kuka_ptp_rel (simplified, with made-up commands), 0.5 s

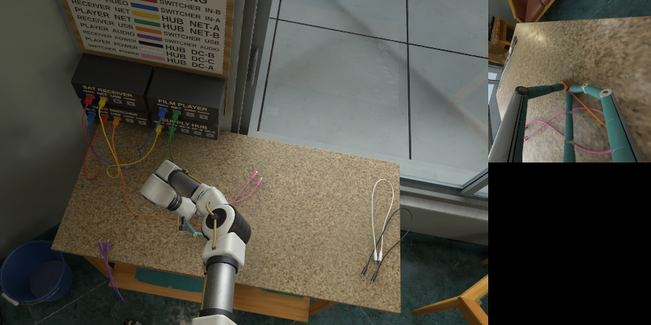R joints 79 4 -125 54 -99 96 156, 521 -180 17, -13 -70 -70, 14 68 -72, 11, tips 0 -20 200, 7 3 200, -7 3 200. Torso joints 448. Base. Camera 99 -202 1419, 45 -3 -89, 11 -99 8

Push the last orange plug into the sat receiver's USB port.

PTP_REL {A1 2.37, A2 0.58, A3 0.74, A4 2.77, A5 0.88, A6 1.82, A7 0.71}
GRIP(10.1)
